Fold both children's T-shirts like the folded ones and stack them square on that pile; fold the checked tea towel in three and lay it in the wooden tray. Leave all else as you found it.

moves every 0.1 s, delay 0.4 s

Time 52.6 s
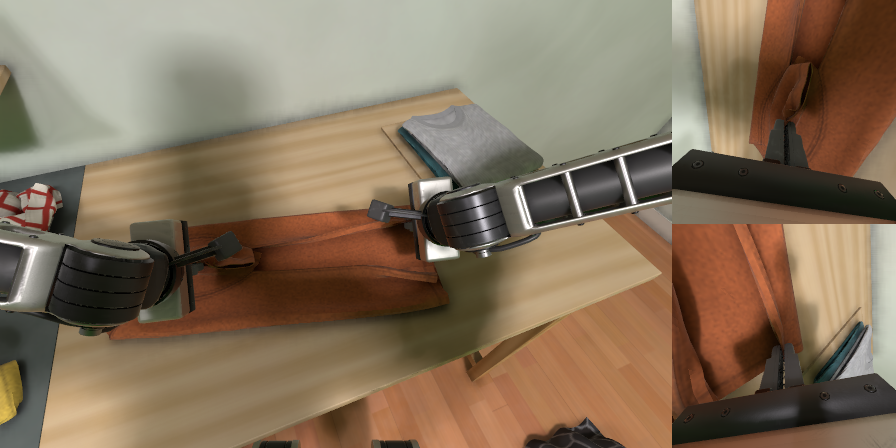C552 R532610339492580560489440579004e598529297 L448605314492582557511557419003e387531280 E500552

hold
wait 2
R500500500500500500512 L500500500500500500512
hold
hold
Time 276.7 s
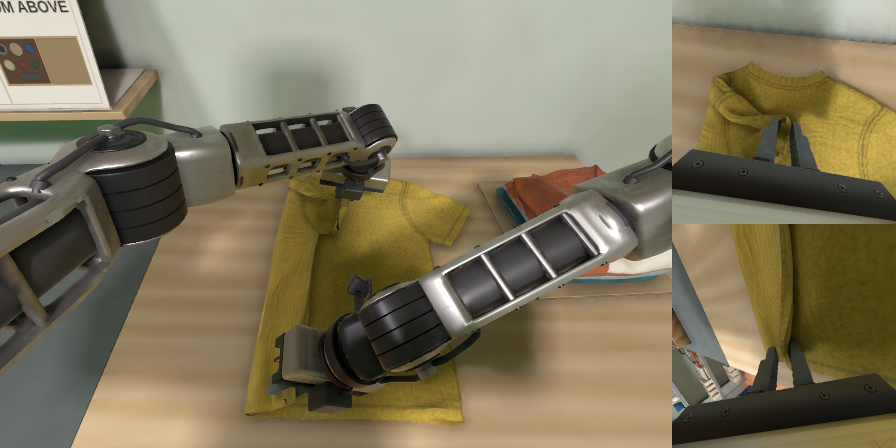C548 R483612282443582500582557504018e580544303 L505610370488590542599515496017e455547305 E500548

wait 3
R513497500 L509498498
R525494500499500499500 L516494496500501500500
R529488501499501497500e523477494 L515489494500501499500
R527484502499501495500 L508486494500502497500
R524479502499502494500 L503482495500502496500
R521477502499502495500 L503481495500502496500
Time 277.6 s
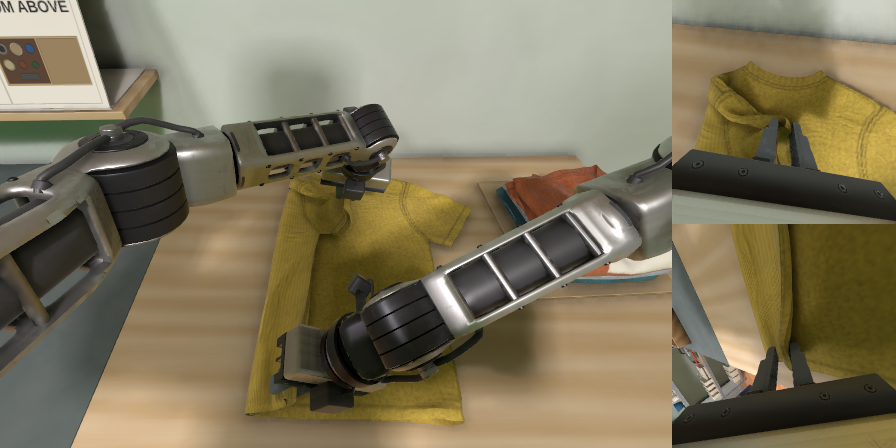C548 R486611282443582500582557504018e583543302 L506610370488590542599515496017e457547304 E500548

R512484502 L502487497
R503494501
hold
L500500500
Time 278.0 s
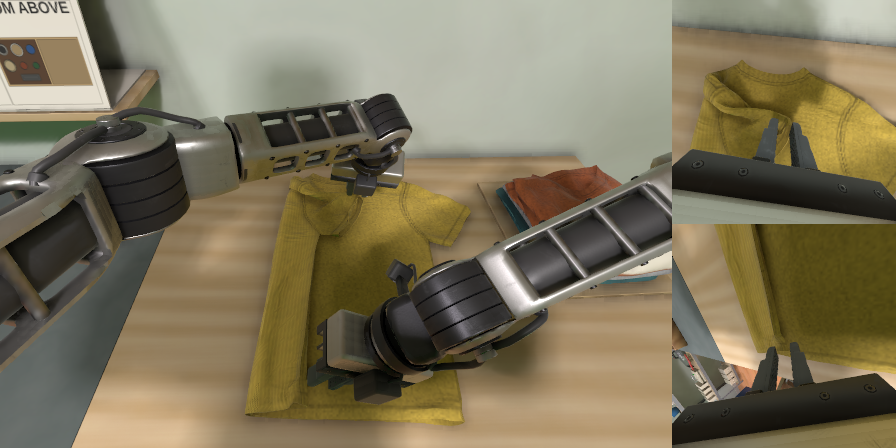C548 R496606282447585500585553502018e592532299 L510606368491590542599512494017e455545305 E500548

R502499501500500499516 L500499499500500500516
R512495505499501497500e507487495 L497496496499500499500
R525490510499502495500e517475488 L493492492497499499500
R537485516499504493500e528471478 L491487486496499499500
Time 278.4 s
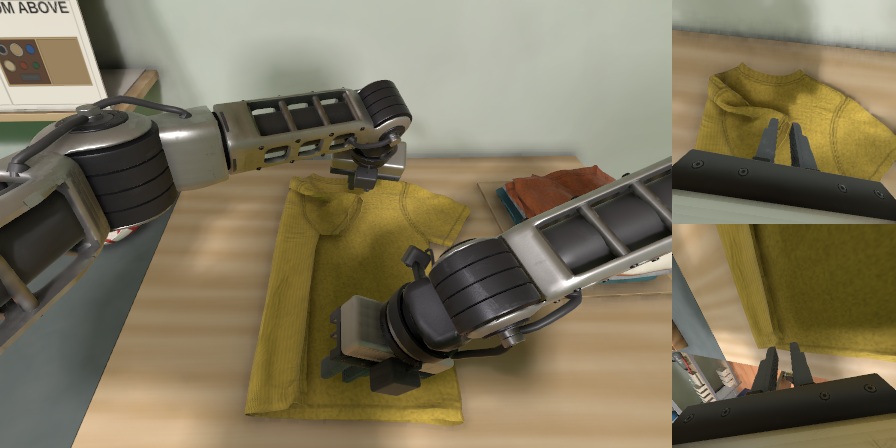C548 R500601283450586500586550501018e594528298 L511601367494591542599510493017e453543306 E500548

R545482521499505492500e532472470 L491485481495500498500
R547483523498505491500e531478468 L492486477494500498500
R546484524498504490500e526484470 L494486475494499498500
R544487524497504490500e520492475 L497488472494499498500
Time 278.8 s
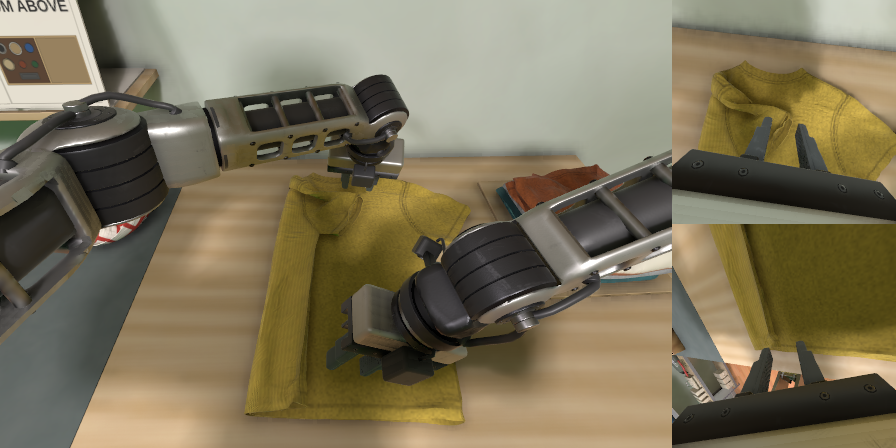C548 R506598285453588500588547499034e598522295 L510599365495591540599509493033e451542306 E500548

R542489526498505490500e516493479 L500491471494499498500
R541493527498505490500 L503494471494499499500
R539496527498505490500 L506496470494500499500
R535499531499506491500 L509498467494500499500
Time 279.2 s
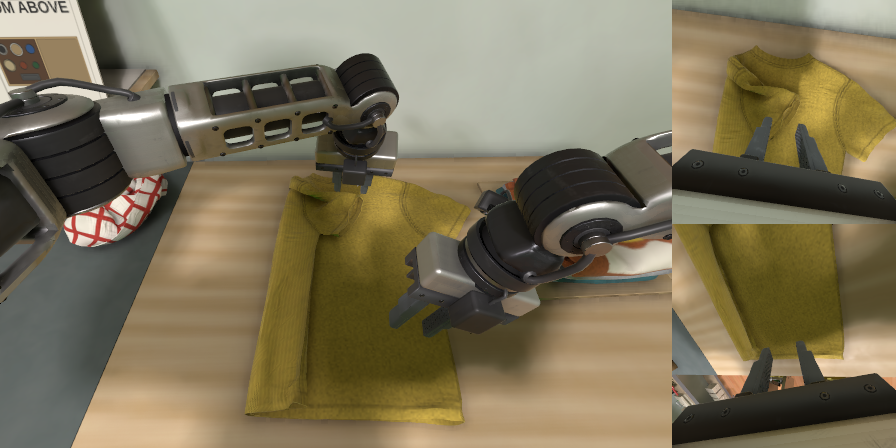C548 R525591295465594501593535492034e610513282 L506593356497594533600505493033e443540307 E500548

R532501538500508493500 L511500463494499499500
R528503545500509493500 L514500459494499500500
R525503550501509493500e486496517 L517500455493499500500
R520503553501508493500e481495522 L518500451493499500500
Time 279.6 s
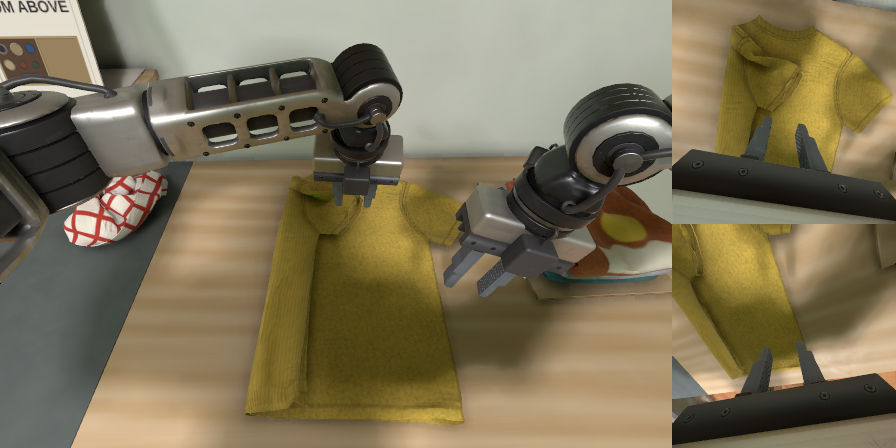C548 R542587306478597500596522484034e616511275 L508590343499597525600502494033e439540307 E500548

R516504552501508494500e477498525 L518501450494500500500
R511505548501509495500 L519501452495500500500
R508507542501509495500 L519502454494499500500
R505511538501508496500 L520507456495499500500
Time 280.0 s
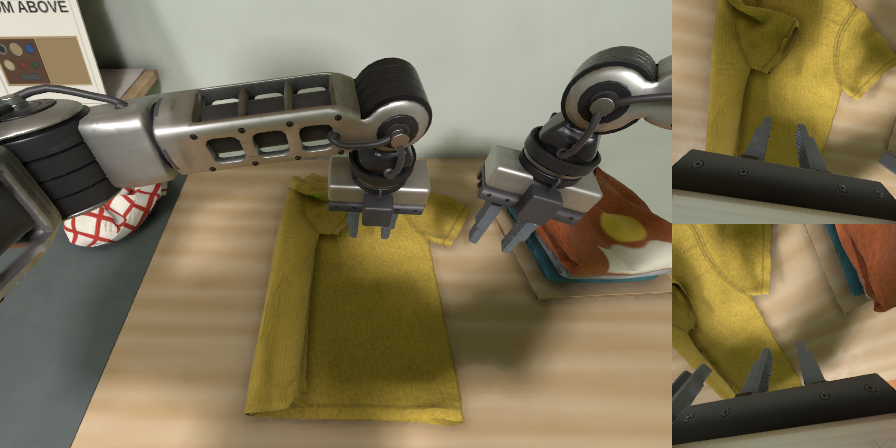C548 R555588325488599502595512472034e613511279 L513590325500599517600501495033e442542306 E500548

R503515535501508498500 L522514457496499500500
R502519532501508499500 L524520459496499500500
R500522530502507499500 L525523461496500500500
R498520524501506499500 L522521468496500500500
